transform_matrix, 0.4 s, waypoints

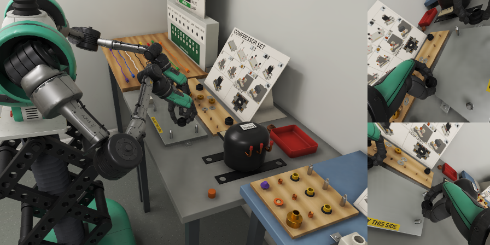R 454 -105 881, 1 0 -100, 99 -15 1, 25, tips 15 26 124, 24 64 125, 7 67 125, -10 40 58, -21 40 52. L 512 99 850, 0 0 -100, -81 58 1, 27, tips 15 -24 125, 24 -67 125, 7 -66 125, -10 -43 56, -22 -42 51. Base. Camera 127 -993 1485, 30 78 -55, 93 -36 -1
right matrix: 0.148 0.989 0.011 0.454 0.989 -0.148 0.005 -0.105 0.006 0.010 -1.000 0.881; gripper: 0.025; thumb: 0.015 0.026 0.124; index: 0.024 0.064 0.125; middle: 0.007 0.067 0.125; ring: -0.010 0.040 0.058; little: -0.021 0.040 0.052
left matrix: -0.581 -0.814 -0.004 0.512 -0.814 0.581 0.003 0.099 0.000 0.005 -1.000 0.850; gripper: 0.027; thumb: 0.015 -0.024 0.125; index: 0.024 -0.067 0.125; middle: 0.007 -0.066 0.125; ring: -0.010 -0.043 0.056; little: -0.022 -0.042 0.051
base: 0.000 0.000 0.000

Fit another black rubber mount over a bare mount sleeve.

right matrix: 0.174 0.985 0.005 0.423 0.985 -0.174 -0.001 -0.122 -0.001 0.005 -1.000 0.880; gripper: 0.010; thumb: 0.016 0.035 0.122; index: 0.023 0.059 0.124; middle: 0.006 0.063 0.123; ring: -0.010 0.041 0.057; little: -0.022 0.042 0.051
left matrix: -0.581 -0.814 -0.004 0.512 -0.814 0.581 0.004 0.099 -0.001 0.005 -1.000 0.850; gripper: 0.012; thumb: 0.015 -0.036 0.121; index: 0.023 -0.063 0.124; middle: 0.007 -0.058 0.123; little: -0.021 -0.041 0.052
